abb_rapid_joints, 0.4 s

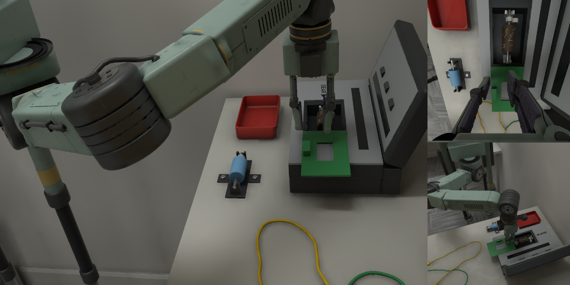R joints 46 107 -77 102 -71 99 -30, 700 68 114, 1 0 -100, 100 0 1, 34. Torso joints 522. Camera 710 -659 544, -21 82 -54, 98 17 -12
MoveAbsJ [45.5,106.8,-76.8,101.8,-71.2,98.7,-30.5], vmax, fine, tool0;
g_MoveTo 34.2;
Set_torso [521.8];

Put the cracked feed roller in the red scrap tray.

MoveAbsJ [35.2,107.3,-79.9,95.7,-71.8,97.6,-26.8], vmax, fine, tool0;
